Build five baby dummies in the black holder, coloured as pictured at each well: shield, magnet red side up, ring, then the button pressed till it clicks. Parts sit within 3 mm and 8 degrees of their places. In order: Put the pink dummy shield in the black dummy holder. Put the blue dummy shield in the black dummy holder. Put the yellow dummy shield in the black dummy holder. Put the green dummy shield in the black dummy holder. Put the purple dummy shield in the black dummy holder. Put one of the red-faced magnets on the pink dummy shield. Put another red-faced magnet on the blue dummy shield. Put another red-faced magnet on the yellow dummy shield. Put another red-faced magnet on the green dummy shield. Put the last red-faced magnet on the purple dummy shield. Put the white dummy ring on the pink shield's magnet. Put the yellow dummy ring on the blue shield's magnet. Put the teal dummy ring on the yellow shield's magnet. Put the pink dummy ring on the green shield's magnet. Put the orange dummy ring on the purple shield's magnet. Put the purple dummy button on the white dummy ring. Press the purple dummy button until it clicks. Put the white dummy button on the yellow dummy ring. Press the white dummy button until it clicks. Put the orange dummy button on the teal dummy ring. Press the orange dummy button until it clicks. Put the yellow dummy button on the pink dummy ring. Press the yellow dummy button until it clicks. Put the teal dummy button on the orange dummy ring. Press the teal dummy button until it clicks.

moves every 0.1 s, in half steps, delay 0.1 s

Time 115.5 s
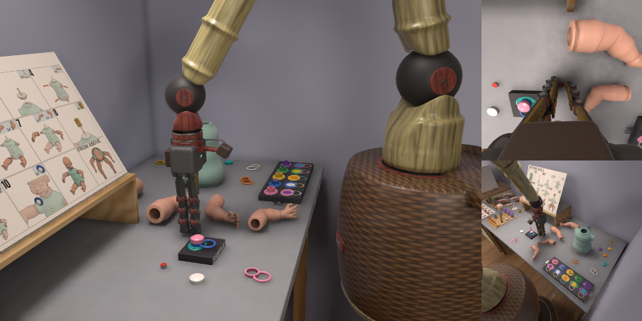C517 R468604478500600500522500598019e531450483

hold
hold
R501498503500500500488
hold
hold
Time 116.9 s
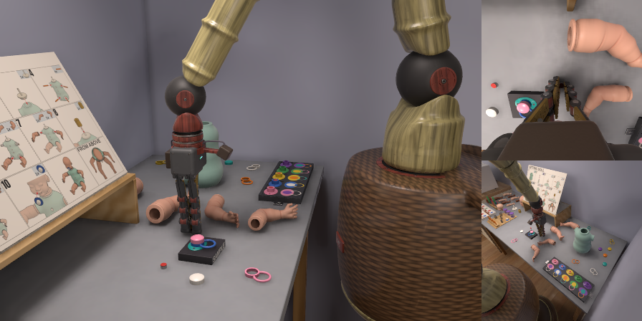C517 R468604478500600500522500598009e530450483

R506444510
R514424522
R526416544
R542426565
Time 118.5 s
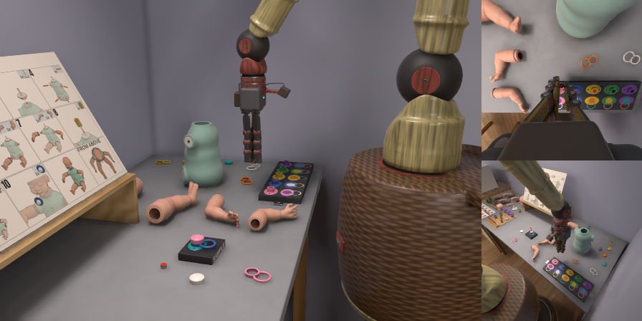C517 R506582539500600499523501597009e563432506

R561502594
R559508593
R558520591
R554534586
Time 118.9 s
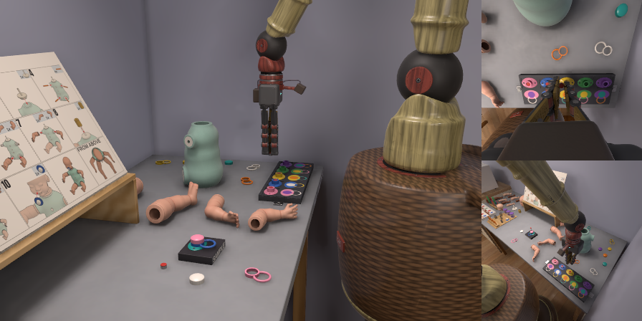C517 R518584559500600499523501597009e567433514

R544542570
R533544552
R520538528
R511528510
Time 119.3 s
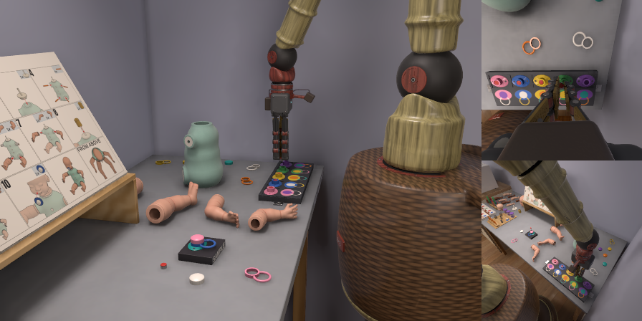C517 R526592572500600499523501597009e566438525

R504514502
R503506499502500501500
hold
hold
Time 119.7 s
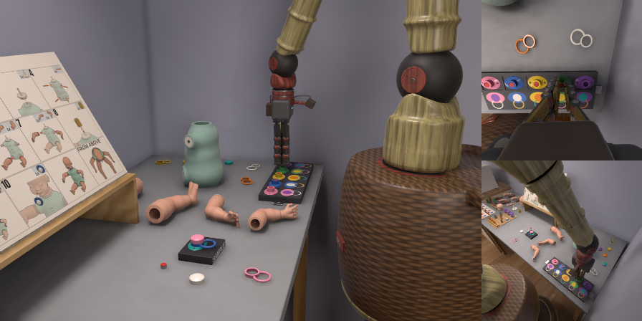C517 R527596573500600500523500597009e564440528

hold
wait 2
R503498495
hold
R502496496
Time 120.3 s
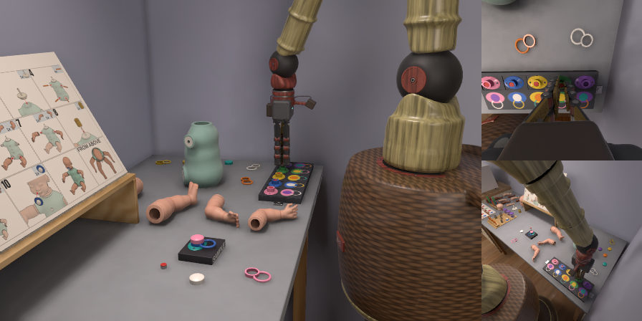C517 R527596573500600500523500597009e564440528

R501496498
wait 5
R503498499
R503500499
R503502499
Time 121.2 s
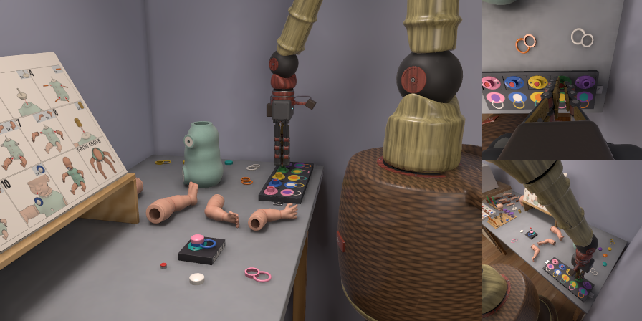C517 R527596573500600500523500597009e564440528

R503502499
R503502499
R503502499
hold
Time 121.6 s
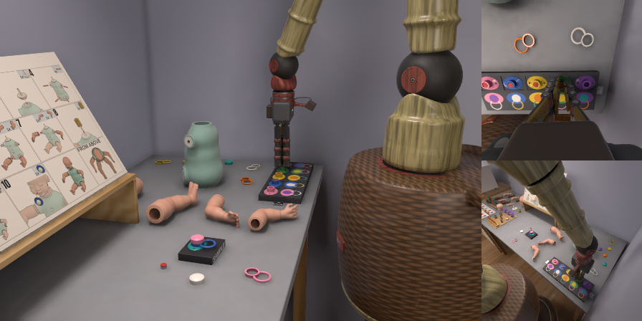C517 R527597573500600500523500597009e564441529

R502498496
hold
hold
hold
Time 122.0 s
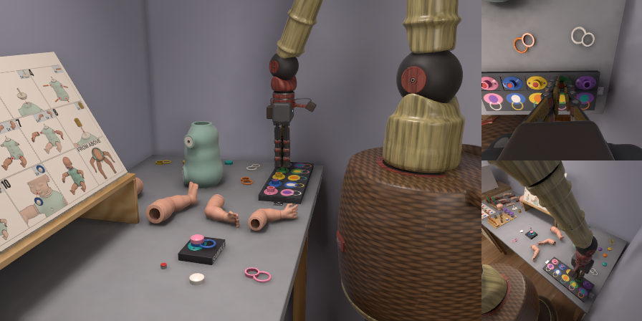C517 R527598573500600500523500597009e563441529

R503496499500500500509
hold
hold
R501498498
hold
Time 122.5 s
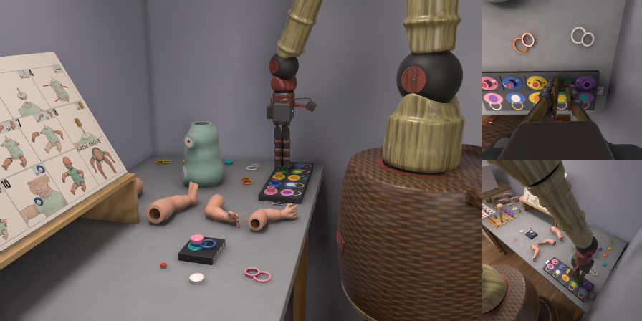C517 R527598573500600500523500597018e563441529

hold
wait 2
R503486499
R502472496500500500510
R495446491
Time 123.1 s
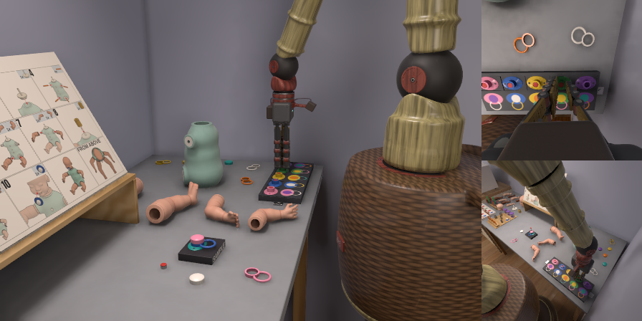C517 R527597573500600500523500597018e564441528

R489426481
R475416465
R462424446500498500500
R449442431500496500500
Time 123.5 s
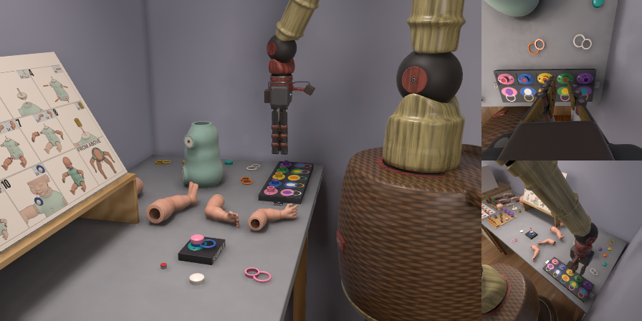C517 R524584569500600500523500597028e569434519

R444464419498496499500
R441482416497496501500
R442494414497496501500
R444498410499496502500
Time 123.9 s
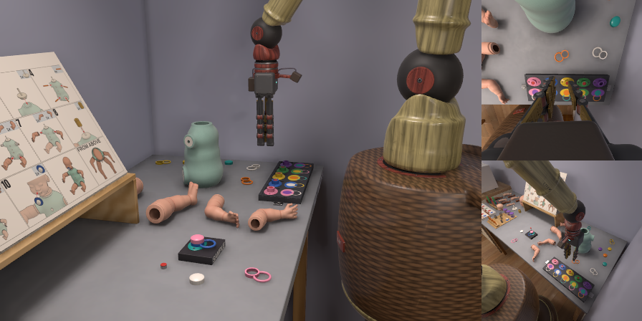C517 R514575555501600501520499598028e569430509

R444498408499494502500
R445498407
R444500408497496501500
R447500408497496501500
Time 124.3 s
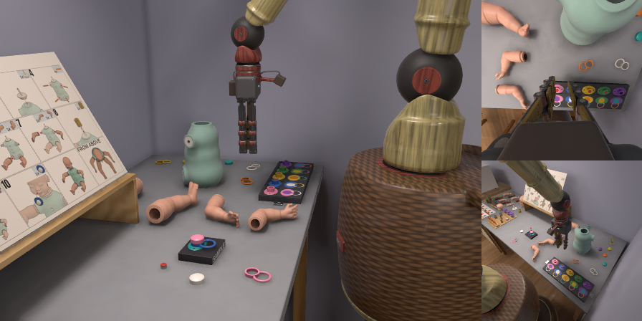C517 R501575536500600501517499599028e565430503

R450500407497496501500
R450498407497496501500
R452498408497494501500
R453498404
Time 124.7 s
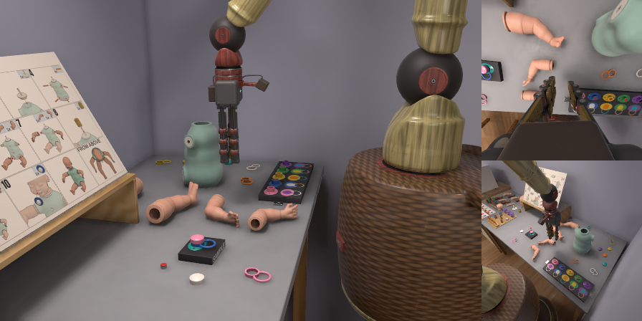C517 R488575514501600501514499599028e560431497

R453498404499496502500
R456498403499496502500
R458498404497496501500
R460500405497496501500
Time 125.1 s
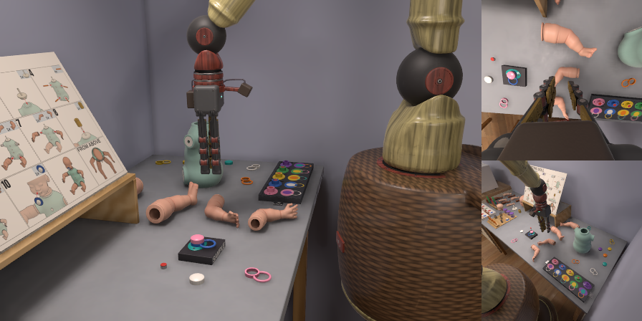C517 R478575493500600502511498599028e553433490

R460500403497494501500
R461500401
R461500401497496501500
R465508403497496501500
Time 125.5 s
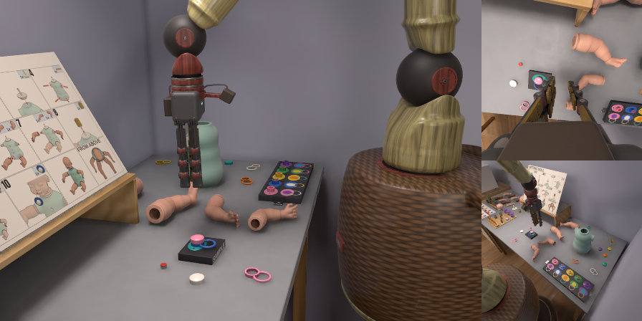C517 R469575472500600501507499600028e546436482

R467518404497496501500
R470538410497496501500
R474558421497496501500
R481570438
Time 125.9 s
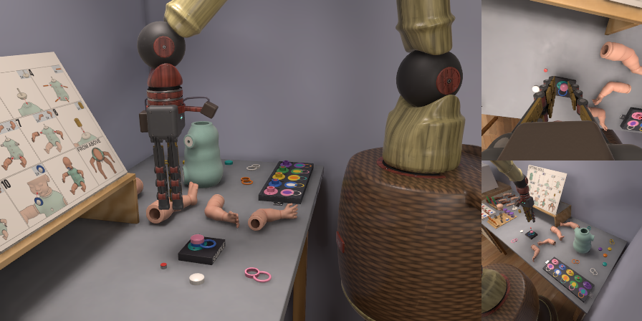C517 R461580451501600501504499600028e538442472

R487570454499498502500
R495558473
R500542491
R502524501
